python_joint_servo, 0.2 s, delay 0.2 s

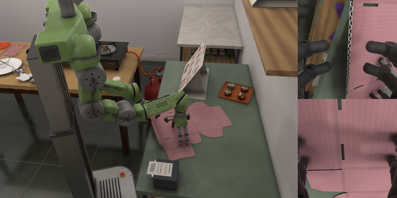R joints -11 -9 55 48 37 -114 -41, 500 -119 14, 1 0 -100, 1 100 0, 126, tips 18 -75 147, 18 75 146, -18 74 146, -18 -74 147. L joints -44 -46 58 85 12 -95 -107, 367 21 37, 41 0 -91, 91 0 41, 47, tips 18 32 131, 18 -32 131, -18 -32 131, -18 32 130. Torso joints 775. Base. Camera 138 -1150 1098, 15 78 -61, 98 -21 -4
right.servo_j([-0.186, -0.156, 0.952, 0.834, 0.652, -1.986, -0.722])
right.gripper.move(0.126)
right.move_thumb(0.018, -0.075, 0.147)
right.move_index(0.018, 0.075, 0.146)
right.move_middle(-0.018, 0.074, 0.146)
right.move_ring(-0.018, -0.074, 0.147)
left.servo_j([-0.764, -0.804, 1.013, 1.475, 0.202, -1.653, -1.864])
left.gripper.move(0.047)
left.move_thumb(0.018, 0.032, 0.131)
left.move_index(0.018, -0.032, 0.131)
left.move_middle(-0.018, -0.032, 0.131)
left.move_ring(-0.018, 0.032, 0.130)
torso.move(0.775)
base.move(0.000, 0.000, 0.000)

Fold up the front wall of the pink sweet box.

right.servo_j([-0.185, -0.152, 0.929, 0.831, 0.642, -1.961, -0.746])
right.gripper.move(0.118)
right.move_thumb(0.017, -0.071, 0.148)
right.move_index(0.018, 0.070, 0.148)
right.move_middle(-0.018, 0.071, 0.147)
right.move_ring(-0.018, -0.071, 0.147)
left.servo_j([-0.756, -0.797, 1.012, 1.470, 0.205, -1.652, -1.872])
